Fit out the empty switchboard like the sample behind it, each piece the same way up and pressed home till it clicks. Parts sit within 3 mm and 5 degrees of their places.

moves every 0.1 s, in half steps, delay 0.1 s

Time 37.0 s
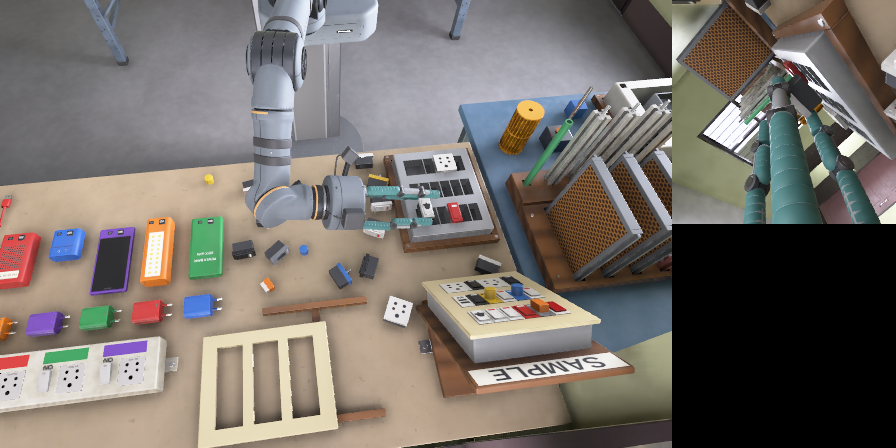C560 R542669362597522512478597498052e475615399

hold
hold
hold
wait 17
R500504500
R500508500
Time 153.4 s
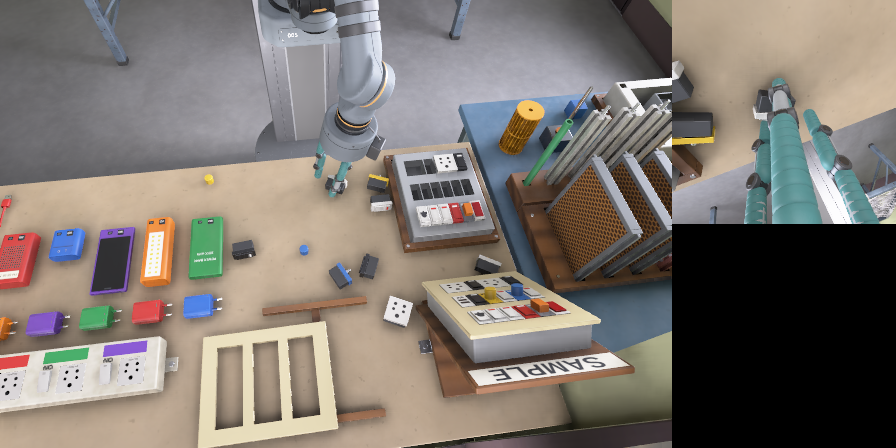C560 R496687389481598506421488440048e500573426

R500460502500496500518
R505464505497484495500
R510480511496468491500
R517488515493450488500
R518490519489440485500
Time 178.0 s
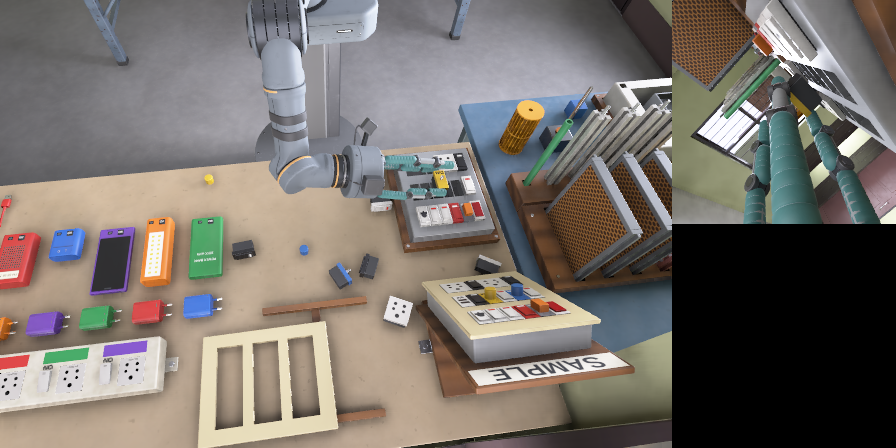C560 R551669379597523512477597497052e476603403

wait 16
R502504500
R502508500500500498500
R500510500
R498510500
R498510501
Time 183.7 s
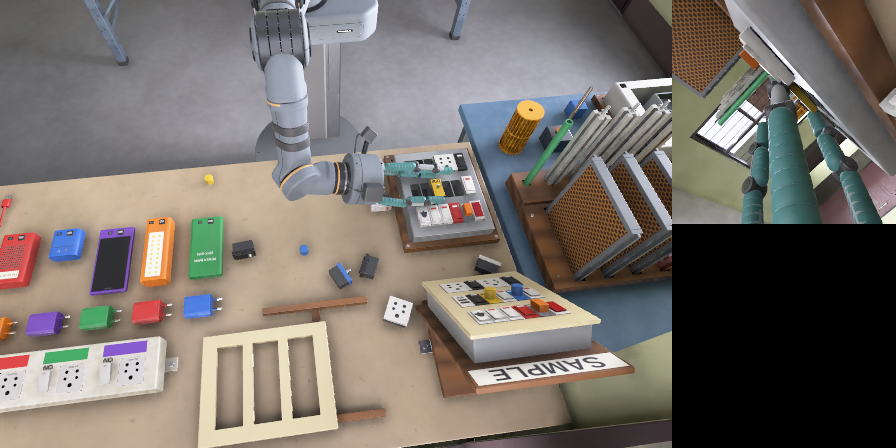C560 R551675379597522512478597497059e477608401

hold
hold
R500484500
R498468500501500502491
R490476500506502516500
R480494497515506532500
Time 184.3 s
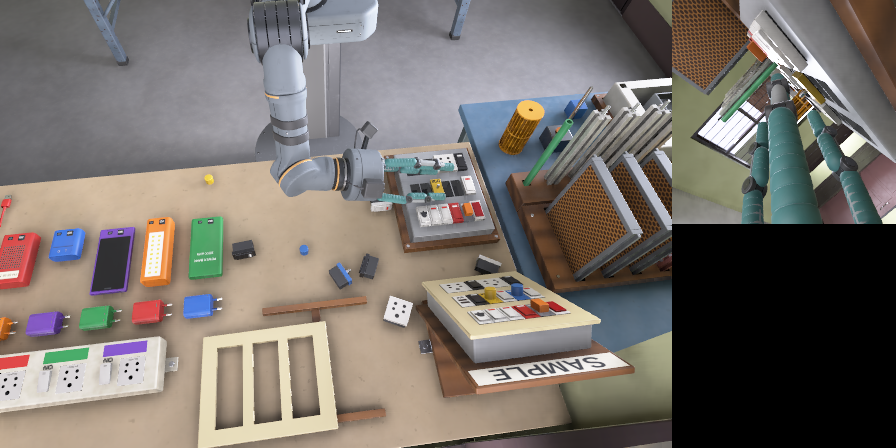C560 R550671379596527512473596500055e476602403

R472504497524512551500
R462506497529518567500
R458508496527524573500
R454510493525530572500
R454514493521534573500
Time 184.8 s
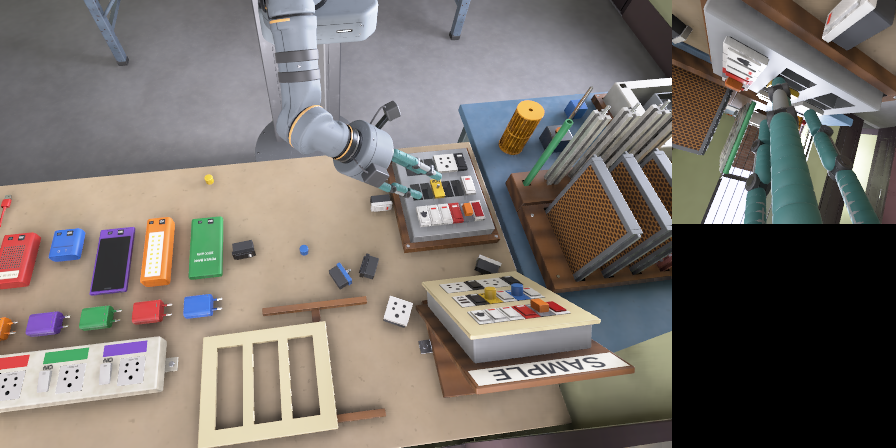C560 R540672378568573509429563531050e483580416

R452514492517536572500
R452514492511540571500
R451516492505542571500
R451516492501544572500
R453514490495544569500
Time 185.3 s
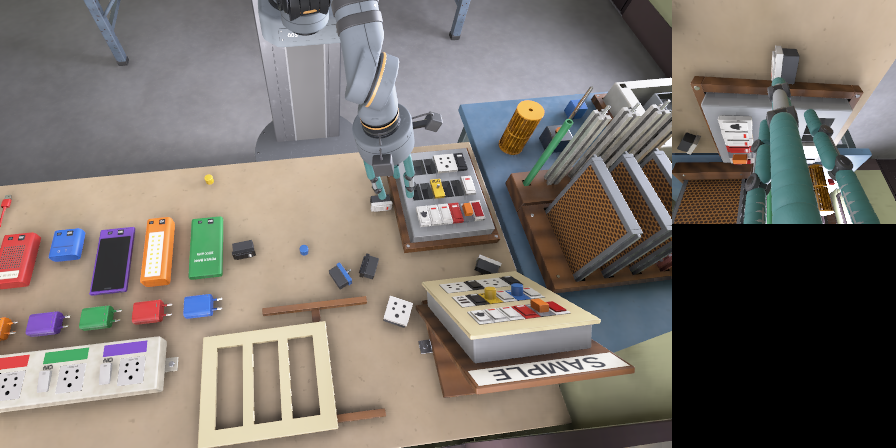C560 R527676376513599502424509565050e501575424

R461514492491538560500
R470512495491528545500
R482508498494514525500
hold
hold
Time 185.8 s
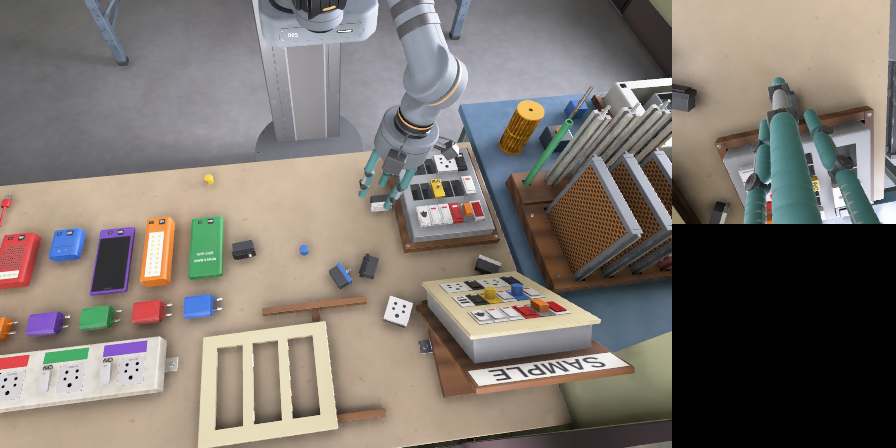C560 R520678375480598497440490580050e513579425

hold
hold
R500500500
R500508500
R500522502500502500500
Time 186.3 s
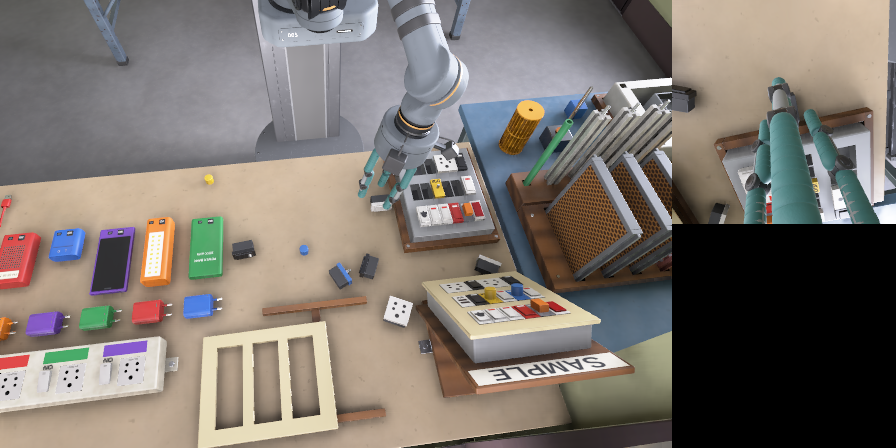C560 R520679375480598497440490579050e513579424

R500534502502504500500
R498536500
R498530500
R500518502
R500508500498500500477
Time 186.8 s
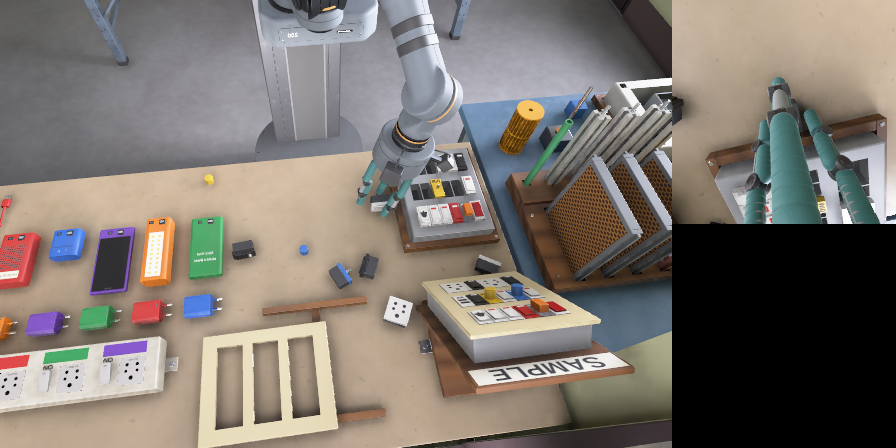C560 R520687375479598498441489580050e514583422

R500504500
hold
hold
hold
hold
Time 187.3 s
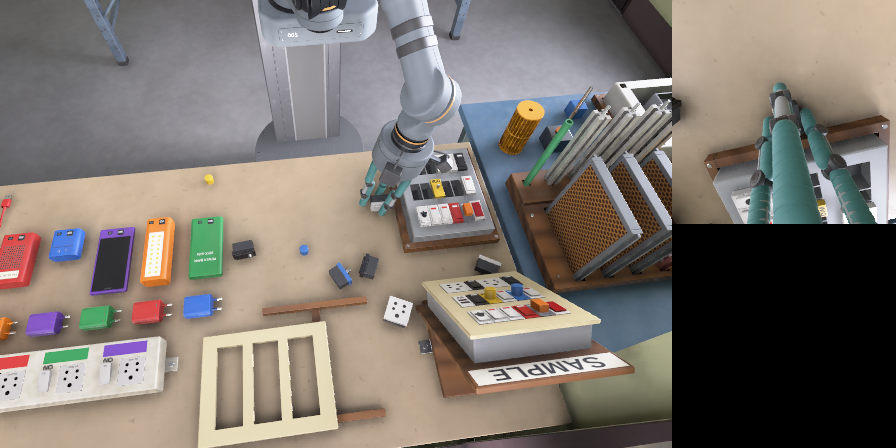C560 R520687375480598498441490580037e515583422

hold
hold
R500472500
R498448500
R485462501
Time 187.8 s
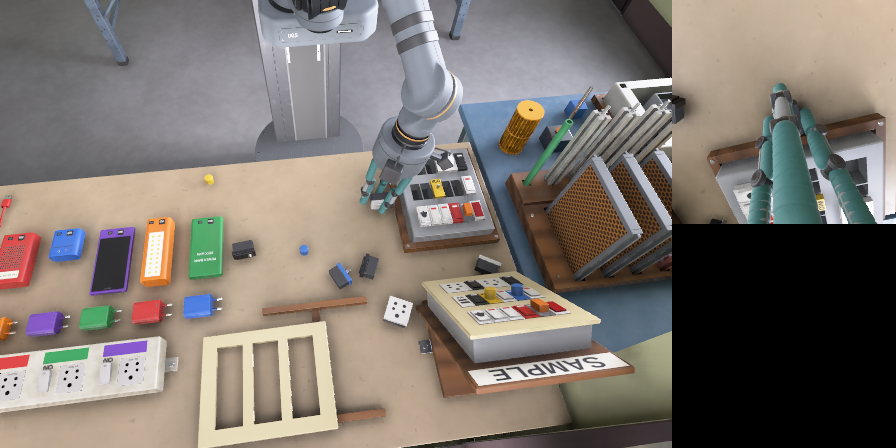C560 R520682375480598497441490580036e513580424

R471496501501498502500
R464520497
R467528498500498500500
R482526500
R494520500
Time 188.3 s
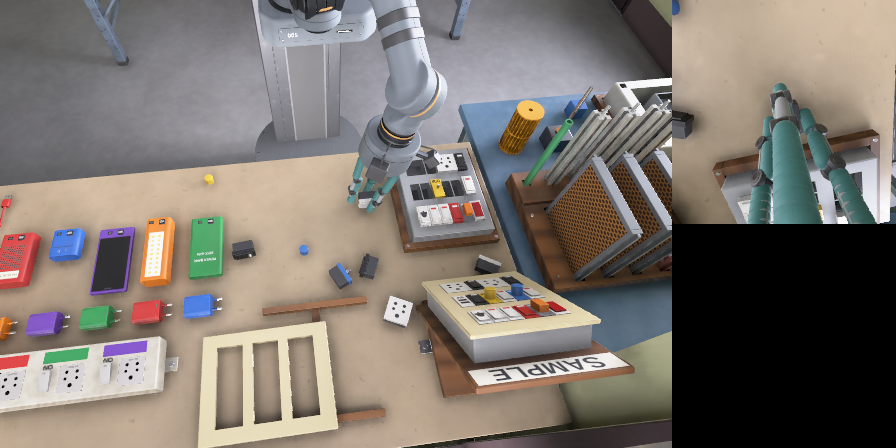C560 R513685375479598497440489579036e510580422

R500514500
R500510498
R500504500
hold
hold
R500500500500500500512
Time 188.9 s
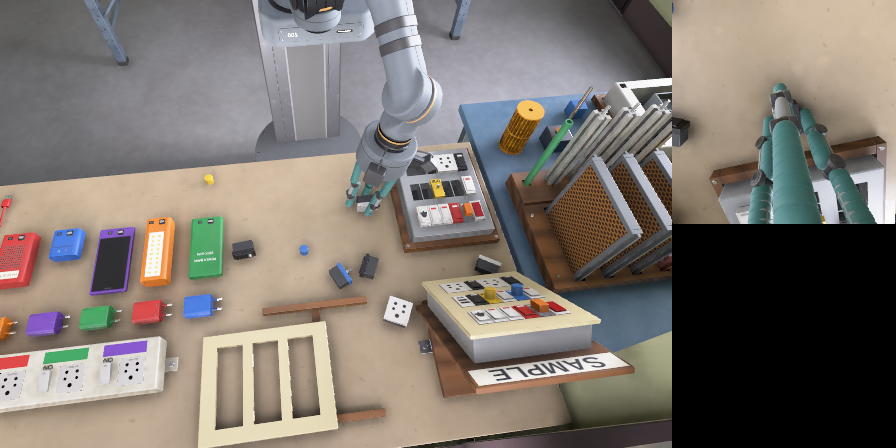C560 R513687375479598497440490579036e510581422

R500498500
hold
hold
hold
hold
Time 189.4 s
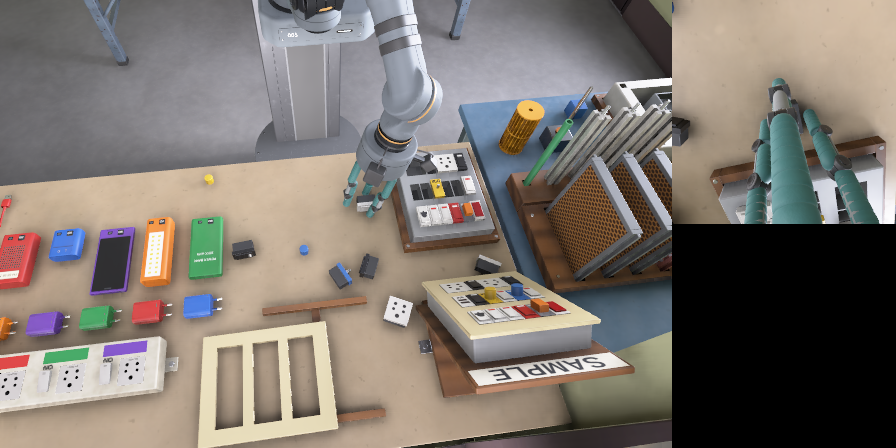C560 R513687375479598497440490579048e510581422

hold
R500478500
R500458500500502500518
R504462493501516494500
R508480485505532489500
R512490478508548483500
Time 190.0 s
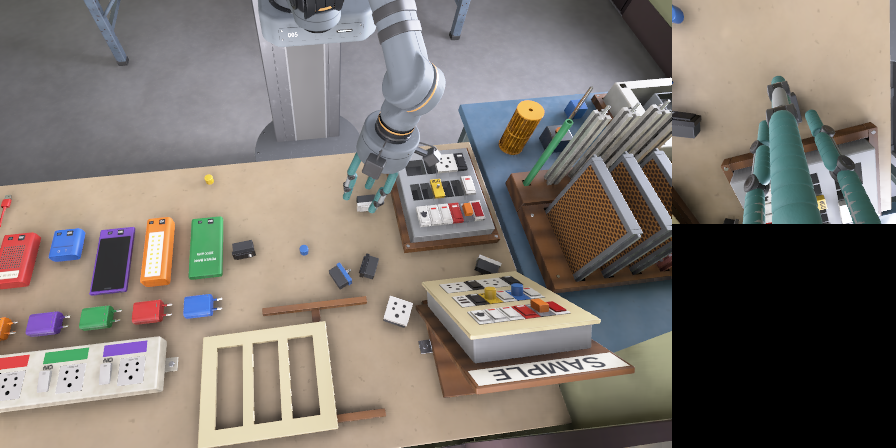C560 R513680374483599501450491586061e508580422

R516492477511560482500
R514494479510554484500
R511498482507540487500
R504500491504522493500
hold
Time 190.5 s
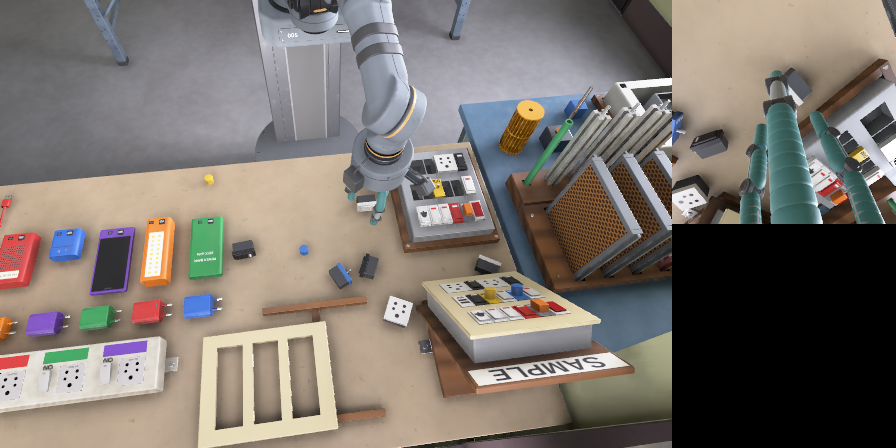C560 R516679369498599512487488598066e503587414

R502500500
R500500500500500500500
hold
hold
R500516500
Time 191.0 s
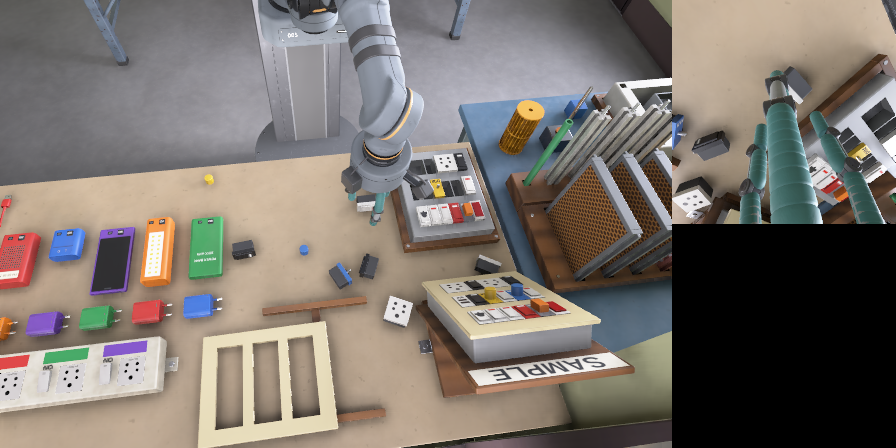C560 R516679369499599512488487598066e503587414

R500530500
R500538500
R500536500
R500524500
R498512500500502500477
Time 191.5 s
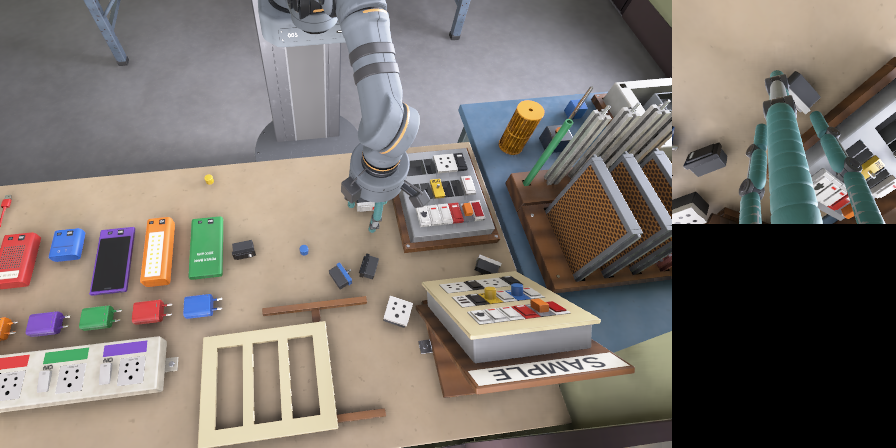C560 R516687369499599513488487598066e504590412

hold
R500502500
hold
hold
hold
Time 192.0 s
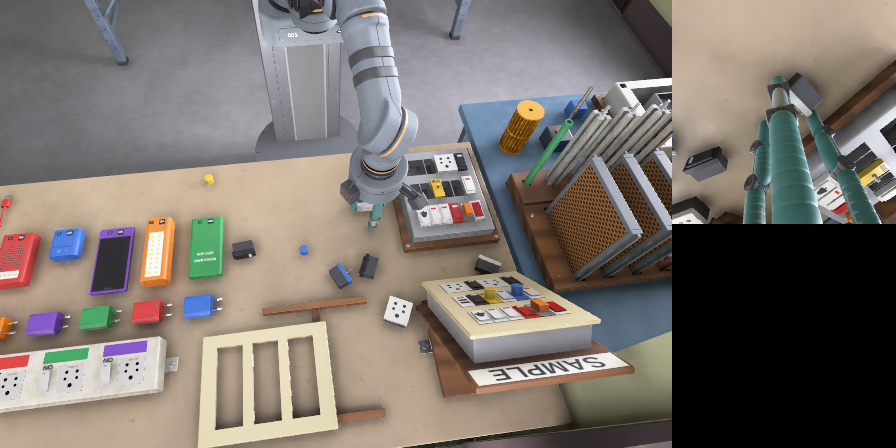C560 R516688369499599513488487599053e504591412

hold
hold
hold
hold
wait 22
R500488498
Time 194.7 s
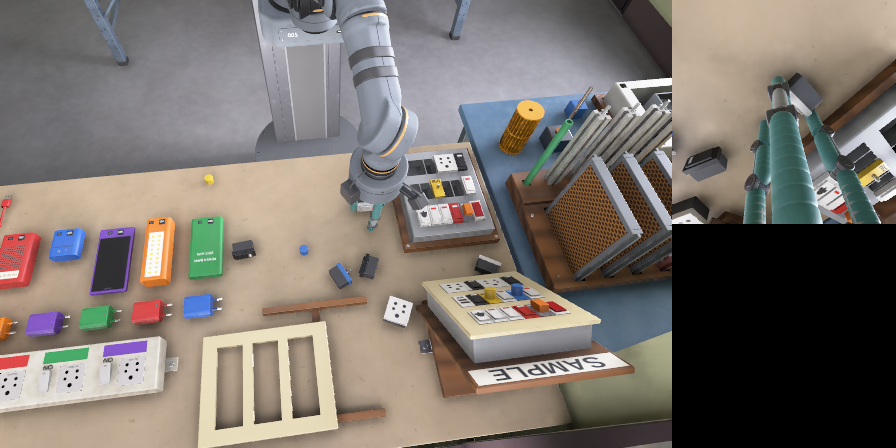C560 R516688369499599513488487598052e504591412

R502474499499496498500
R514466503499484485500
R528466511501470469500
R546466514498454452500
R558464516493442438500
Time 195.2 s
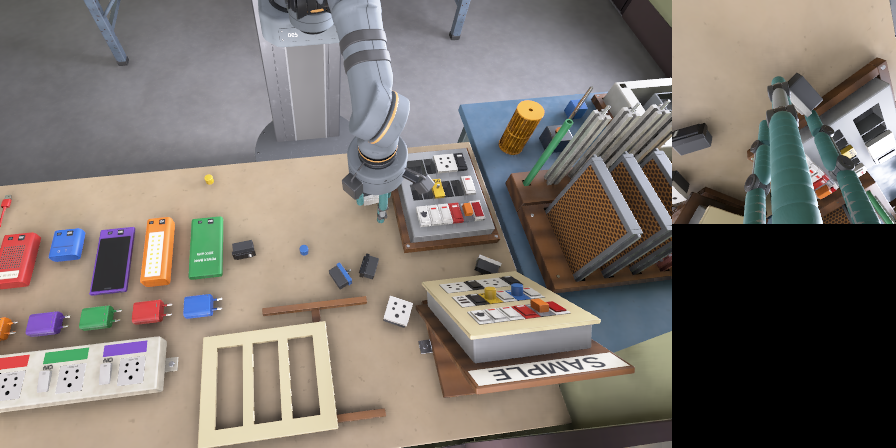C560 R522679370516598513465493594052e498585414

R562460517486440431500
R562458515479442429500
R562458515470444429500
R564462518464448427500
R562474515458454428500
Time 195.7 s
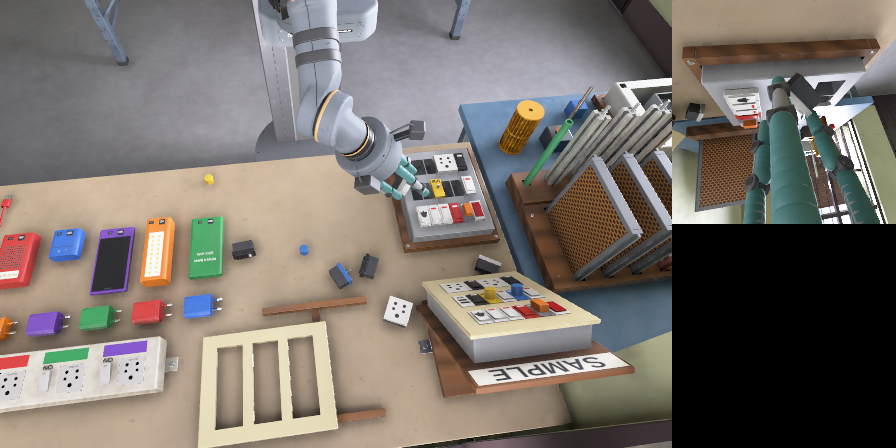C560 R539669375565574515433546558052e485583414

R560482515454460429500
R558486514448468429500
R556488514445474431500
R545494511452482443500
R535502509463490458500
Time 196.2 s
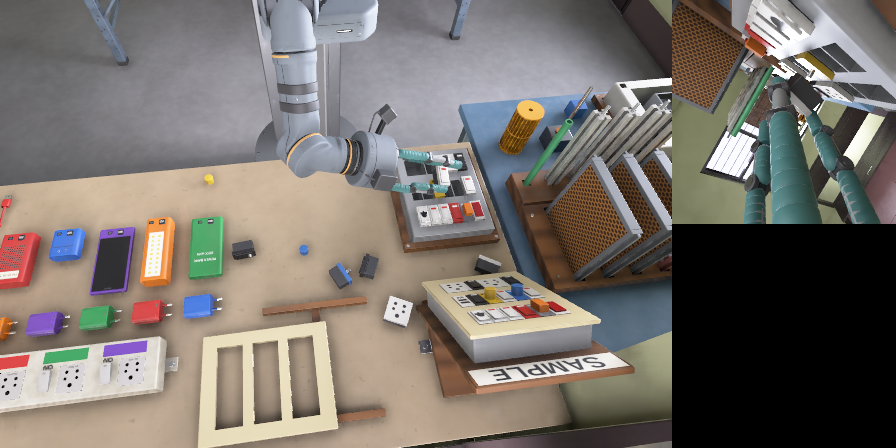C560 R554665379594531513468594507052e481596405

R517512504479496478500
R507520504
R500514502
R500506502500500500500
hold
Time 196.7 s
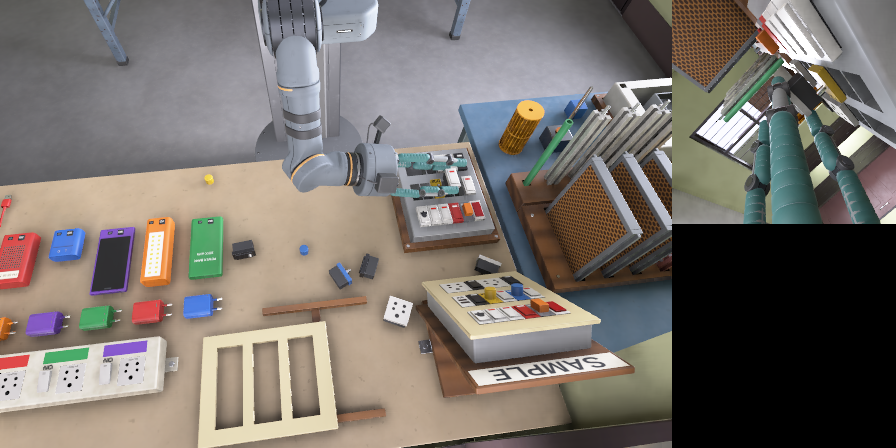C560 R557668380596523513477597497052e482602403

R500500500
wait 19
R500502500
R500504500
R498508500500500502500
R498510500
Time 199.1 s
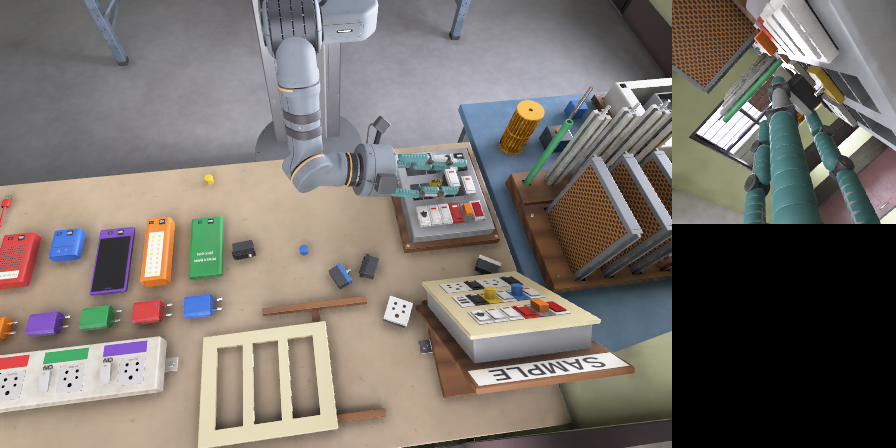C560 R557669380596523513477597497052e482603403

R500510500
R500510500
R498512500
R500512500
R502510500
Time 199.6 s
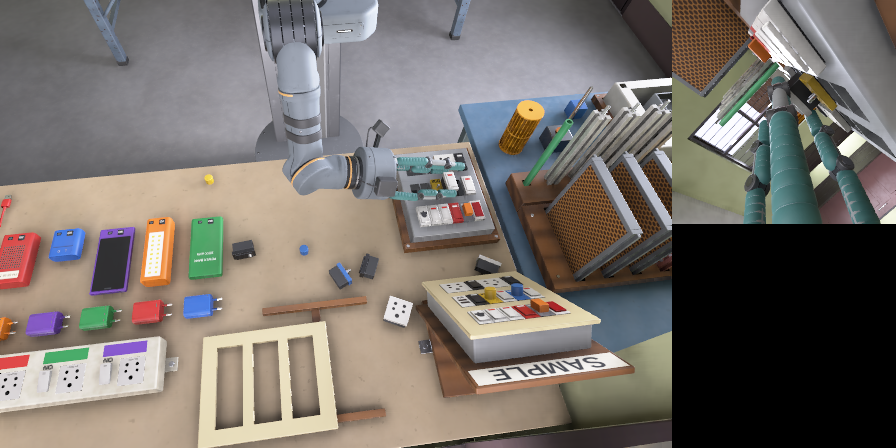C560 R556672380596524513476597497052e482605402

R502508500
R500510500
R500510500
hold
hold
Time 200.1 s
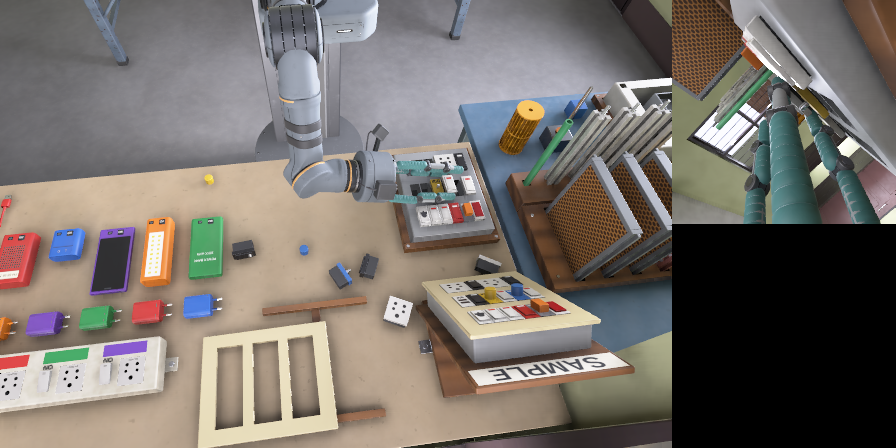C560 R557675380596524513476597497052e482607401

hold
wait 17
R500500500500500500510
R500502500500500500507
hold
hold
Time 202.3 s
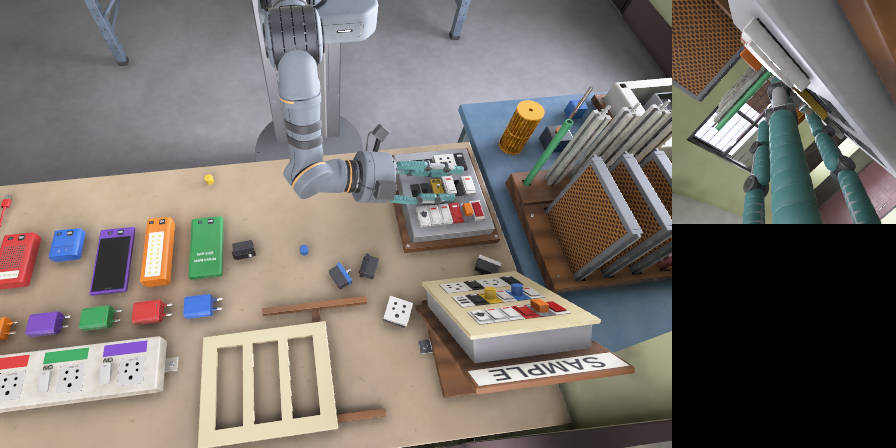C560 R557675380596524513476597497059e482607401

hold
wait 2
R500480500
R499462498498500501491
R488466489482498508500
R479484478461496517500
